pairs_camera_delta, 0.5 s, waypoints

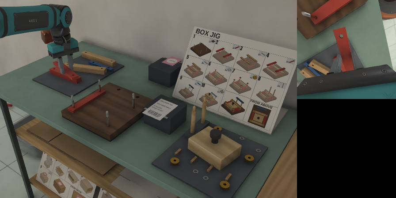R -335 -121 1331, 0 84 54, -79 34 -52, 29. Base. Camera 730, -1 -84 -54

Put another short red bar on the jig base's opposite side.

position x=+116 y=+45 z=-109 rotation rx=+0.2 ry=+32.3 rz=+20.4 grip=-10 | base forward=+0 left=+0 turn_left=+0.0
